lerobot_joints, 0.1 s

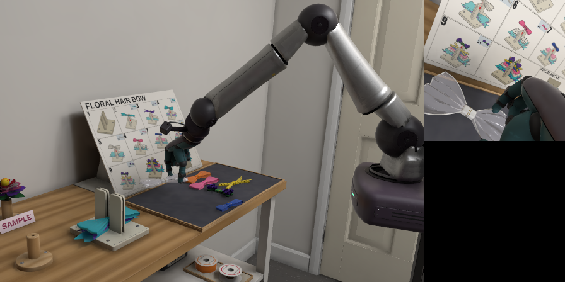R joints -11 42 -1 89 127 -34 -89, 648 35 70, 0 0 -100, 78 -63 0, 26, tips 15 18 124, 15 75 125, 6 44 66, -10 41 59, -21 40 53. Torso joints 637. Base. Camera 246 1155 489, 25 -94 -25, -96 -27 5
{"j1.pos": -11.3, "j2.pos": 42.4, "j3.pos": -0.7, "j4.pos": 89.3, "j5.pos": 126.9, "j6.pos": -34.5, "j7.pos": -88.8, "grip.pos": 27, "thumb_x.pos": 15.1, "thumb_y.pos": 18.4, "thumb_z.pos": 124.2, "index_x.pos": 14.9, "index_y.pos": 74.8, "index_z.pos": 125.5, "middle_x.pos": 6.5, "middle_y.pos": 43.7, "middle_z.pos": 66.3, "ring_x.pos": -9.9, "ring_y.pos": 41.2, "ring_z.pos": 58.5, "little_x.pos": -21.1, "little_y.pos": 39.9, "little_z.pos": 53.1, "t1.pos": 637.4, "forward.pos": 0.0, "left.pos": 0.0, "turn_left.pos": 0.0}

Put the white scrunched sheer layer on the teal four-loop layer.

{"j1.pos": -13.4, "j2.pos": 41.3, "j3.pos": 3.3, "j4.pos": 84.3, "j5.pos": 130.0, "j6.pos": -39.1, "j7.pos": -96.0, "grip.pos": 12, "thumb_x.pos": 16.2, "thumb_y.pos": 30.7, "thumb_z.pos": 122.0, "index_x.pos": 16.1, "index_y.pos": 62.2, "index_z.pos": 123.5, "middle_x.pos": 6.4, "middle_y.pos": 43.7, "middle_z.pos": 64.1, "ring_x.pos": -9.9, "ring_y.pos": 41.7, "ring_z.pos": 56.4, "little_x.pos": -20.8, "little_y.pos": 39.9, "little_z.pos": 51.9, "t1.pos": 636.7, "forward.pos": -0.1, "left.pos": -0.2, "turn_left.pos": 0.0}
